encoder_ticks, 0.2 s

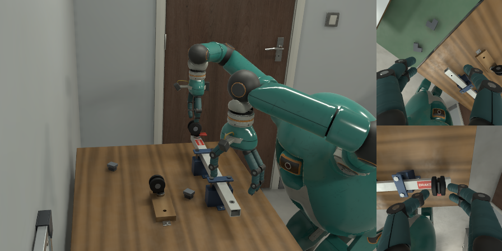R joints 140 104 -85 125 118 -99 151, 378 -306 170, 0 1 -100, -13 -99 -1, 37, tips 0 -28 145, 12 24 146, -12 27 146. L joints 153 83 -97 97 -61 102 -9, 481 274 240, 0 0 -100, 58 -82 0, 94, tips 0 58 146, 12 -53 147, -12 -53 147. Torso joints 354. Base. Camera 895 1099 753, -31 -87 -38, -95 31 5
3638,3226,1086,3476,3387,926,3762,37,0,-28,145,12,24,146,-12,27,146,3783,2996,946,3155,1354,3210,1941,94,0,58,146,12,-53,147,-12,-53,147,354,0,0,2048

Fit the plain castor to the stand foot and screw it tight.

3666,3213,1111,3443,3417,879,3760,42,0,-30,145,12,28,146,-12,29,146,3793,2915,898,3127,1377,3151,2188,80,0,52,146,12,-42,147,-12,-42,147,354,0,0,2048
